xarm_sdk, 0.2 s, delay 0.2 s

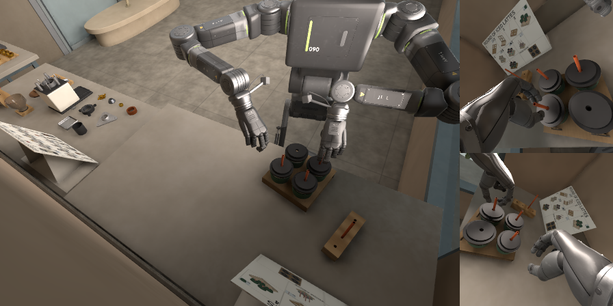R 431 -175 212, 0 0 -100, 70 71 1, 22, tips 15 28 125, 24 65 125, 6 66 125, -10 40 66, -21 39 60. L 389 50 155, 0 2 -100, -100 0 0, 20, tips 15 -29 124, 24 -64 125, 6 -64 125, -10 -40 65, -22 -39 59. Base. Camera 967 -59 847, -58 -24 -78, -28 96 -9
right.set_servo_cartesian([430.5, -175.4, 211.8, 179.7, 0.0, 135.2])
right.set_gripper_position(195)
right.move_thumb(15.2, 28.3, 124.5)
right.move_index(24.0, 65.1, 124.9)
right.move_middle(6.3, 65.7, 125.0)
right.move_ring(-9.8, 40.0, 65.9)
right.move_little(-21.0, 39.1, 59.7)
left.set_servo_cartesian([388.7, 50.0, 154.6, 180.0, 1.4, -90.2])
left.set_gripper_position(177)
left.move_thumb(14.8, -28.8, 124.2)
left.move_index(23.9, -63.6, 124.9)
left.move_middle(6.1, -64.0, 124.9)
left.move_ring(-10.1, -39.8, 65.3)
left.move_little(-21.7, -39.4, 58.8)
base.move(0.0, 0.0, 0.0)

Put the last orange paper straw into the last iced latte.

right.set_servo_cartesian([430.5, -175.5, 211.8, 179.7, 0.1, 135.2])
right.set_gripper_position(194)
right.move_thumb(15.2, 28.7, 124.5)
right.move_index(24.0, 65.2, 124.9)
right.move_middle(6.3, 65.8, 125.0)
right.move_little(-20.7, 39.1, 59.8)
left.set_servo_cartesian([389.6, 50.1, 179.3, 180.0, 1.4, -90.2])
left.set_gripper_position(214)
left.move_thumb(14.9, -26.4, 124.2)
left.move_index(24.0, -67.7, 124.9)
left.move_middle(6.1, -67.0, 125.0)
left.move_ring(-10.1, -39.9, 65.4)
left.move_little(-20.8, -39.4, 58.7)
base.move(0.0, 0.1, 0.0)
